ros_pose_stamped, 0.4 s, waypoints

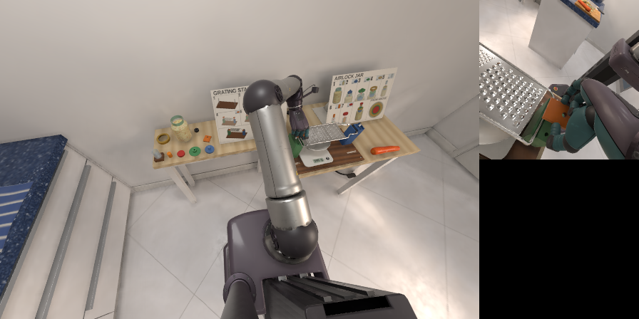R 513 -200 167, 3 -13 -99, -98 -19 -1, 22, tips 17 21 106, 17 72 108, 6 44 67, -10 41 60, -22 41 54. Base. Camera 12 146 778, 53 -5 -85, -10 -99 0
pose: {position: {x: 0.5128, y: -0.1996, z: 0.1673}, orientation: {x: 0.770, y: -0.635, z: 0.052, w: 0.039}}
gripper: {position: 0.0221}
thumb: {thumb_x: 0.0169, thumb_y: 0.0211, thumb_z: 0.1065}
index: {index_x: 0.0166, index_y: 0.0720, index_z: 0.1077}
middle: {middle_x: 0.0064, middle_y: 0.0442, middle_z: 0.0673}
ring: {ring_x: -0.0099, ring_y: 0.0413, ring_z: 0.0597}
little: {little_x: -0.0217, little_y: 0.0407, little_z: 0.0539}
base: {forward: 0.0000, left: 0.0000, turn_left: 0.000}

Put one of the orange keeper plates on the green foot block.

pose: {position: {x: 0.5130, y: -0.2029, z: 0.1586}, orientation: {x: 0.750, y: -0.655, z: 0.069, w: 0.056}}
gripper: {position: 0.0183}
thumb: {thumb_x: 0.0169, thumb_y: 0.0229, thumb_z: 0.1057}
index: {index_x: 0.0170, index_y: 0.0688, index_z: 0.1066}
middle: {middle_x: 0.0064, middle_y: 0.0443, middle_z: 0.0669}
ring: {ring_x: -0.0100, ring_y: 0.0413, ring_z: 0.0598}
little: {little_x: -0.0215, little_y: 0.0415, little_z: 0.0530}
base: {forward: 0.0001, left: -0.0002, turn_left: 0.000}
